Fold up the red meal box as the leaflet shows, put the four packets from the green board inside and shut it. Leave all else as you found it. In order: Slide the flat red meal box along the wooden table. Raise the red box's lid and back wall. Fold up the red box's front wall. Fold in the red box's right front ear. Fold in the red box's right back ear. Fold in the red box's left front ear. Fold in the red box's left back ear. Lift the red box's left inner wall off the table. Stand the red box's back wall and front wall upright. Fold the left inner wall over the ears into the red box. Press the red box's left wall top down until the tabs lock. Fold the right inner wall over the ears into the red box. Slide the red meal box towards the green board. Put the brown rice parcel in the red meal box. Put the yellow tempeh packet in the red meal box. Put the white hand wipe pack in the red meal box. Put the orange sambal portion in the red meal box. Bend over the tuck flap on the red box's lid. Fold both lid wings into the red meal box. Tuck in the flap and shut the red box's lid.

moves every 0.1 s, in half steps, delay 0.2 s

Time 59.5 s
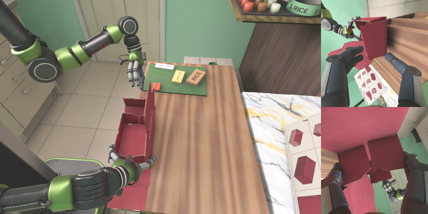C549 R472654330497562579403479512126t500417640i512565647m488571647e372603274 L475633397509554417525580555050t500534645i512467647m488467647e392602392

L500570417
L497532413505500496500
L495502426513496493500
L493484438521494490500
L493476444529490488500
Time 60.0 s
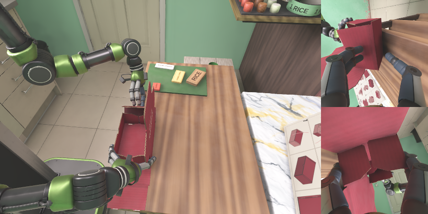C549 R472654330497562579403479512126t500417640i512565647m488571647e372603274 L476649385507552415525582552050t500534645i512466647m488467647e389602388

L493480444537488485500
L493486444543484482500
L491494452549482475500
L489502461550480472500
L491508469552478477500t500494499i500503499m500504499
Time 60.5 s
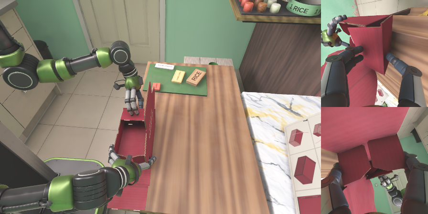C549 R472654330497562579403479512126t500417640i512565647m488571647e372603274 L475646374516565426527569567051t500535645i512467647m488467647e376603383

L496516473553478484500t500490499i500505500m500505499
L501522476556476493500i500507501m500505499
L504528479556476495500t500487498m500504499
L507522481556474495500t500489499i500507500
L507524486552476495500t500492499i500505500m500501500
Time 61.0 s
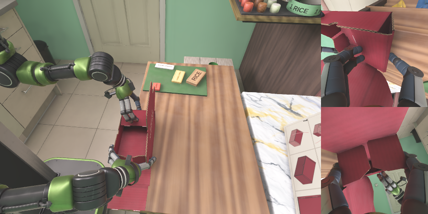C549 R472654330496562579403479512126t500416640i512565647m488571647e373603274 L474647369536585461521533592054t500539646i512466646m488471646e365602386

L505520489536484496500m500499500
hold
L504512497509496500500
Lt500492499i500506500m500501500
Lt500491499i500507501
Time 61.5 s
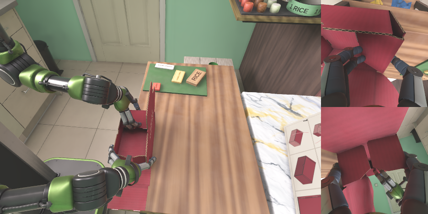C549 R472654330496562579403479511126t500416639i512565647m488571647e373603274 L475649367542590493509504600051t500537645i512466645m488472646e371603387

Lt500490499m500502500
L501512498t500489499i500508501m500503500
L496514495504496500500t500488498i500509500
L496518495t500487498i500510500m500503500
L495524497504496500500t500486497m500503499
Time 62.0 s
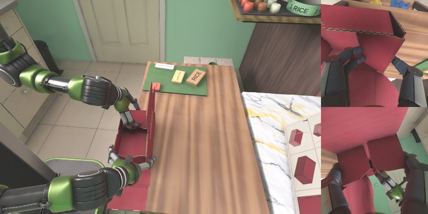C549 R472654330496562579403479511126t500416639i512565647m488571647e373603274 L475650367542591494508503600050t500537645i512466645m488473646e371603387

L497530501t500484497
L497538505i500511500m500503499
L497548510
L496556512t500483497i500512500m500504500
L497562514t500488499i500508501m500501501
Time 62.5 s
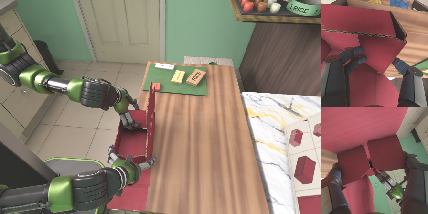C549 R471654330496562579403479511126t500416639i512565647m488571647e373603274 L475650366544590496507501600048t500536645i512467645m488476645e371603387

L496566516t500493500i500505502m500498502
R504502502500500500500m500485503 L504502502500500500500t500496500i500504502m500497502
L504502502
hold
L504506500504500500500t500495499
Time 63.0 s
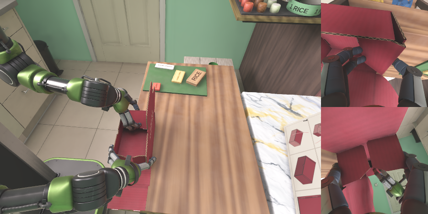C549 R471654330496561579403479511126t500416639i512564647m488570647e373603274 L475651367545589493507505600048t500535645i512466643m488473645e370602387

hold
L502506501
L501496503505500503500
L501486507507500508500
L501476512510500507500
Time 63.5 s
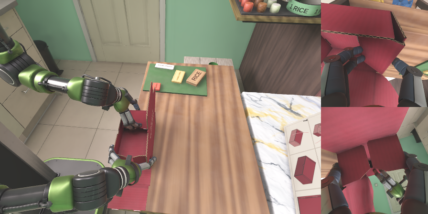C549 R472654330497562579403480512126t500416639i512565647m488570646e373603274 L475651367545589493507505600050t500536645i512466645m488471646e370603387

L502470514509498505500
L501472512511496501500i500509499m500501500
L501476507513494500500t500496500i500513499m500502500
L498484499513494500500t500494499i500513498
L500492491512494499500t500494499i500514498m500503499
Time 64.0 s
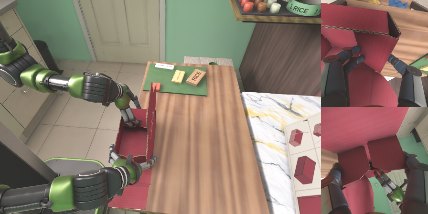C549 R472654330496561579403479511126t500416639i512565647m488570646e373603274 L476646369542591497507500600050t500533645i512460647m488472646e372603387

L500496487510494498500t500493499i500515498
L500500482510496498500t500491498i500517498m500504499
L498502481512494499500t500489498
L499504479513494500500t500487497m500504500
L499506479513494500500t500485497
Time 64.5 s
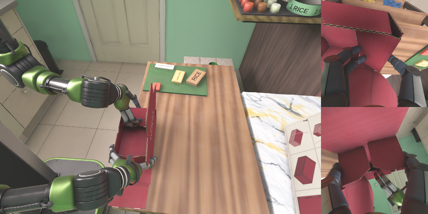C549 R472654330496561579403479511126t500416639i512565647m488570646e373603274 L476644367542590506503492600047t500533645i512463647m488475645e375603386

L499506479512494499500t500483496m500503499
L499506484510496498500t500483496i500513497m500503499
Lt500481496
Lt500479495i500512498m500502499
Lt500477495i500512499m500502500
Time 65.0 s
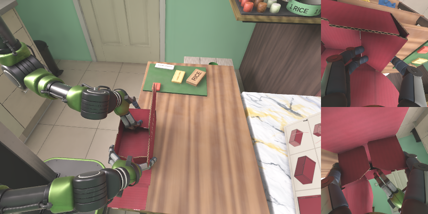C549 R472654329496561579403479512126t500416639i512565647m488570646e373603274 L476645365542589515499484599046t500538646i512469646m488479644e379603384

Lt500476494i500513498m500503499
hold
Lt500474493i500514497m500503499
L500502496496504500500
L499502502479512502500t500473493i500515497m500502500
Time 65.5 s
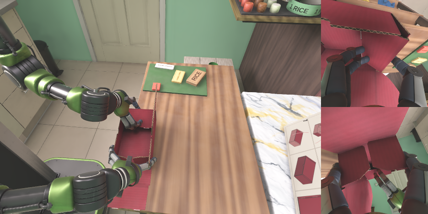C549 R472654329496561579403479512126t500416639i512565647m488570646e373603274 L476645365542589516498483599045t500538646i512470645m488482644e379603383

L498504508462522503500
L495504513451528504500t500473493i500516497m500502500
L493504514445528503500t500474493m500503499
L493502514445528503500t500475493i500512497
L495502513449524503500t500472491i500515496m500507498
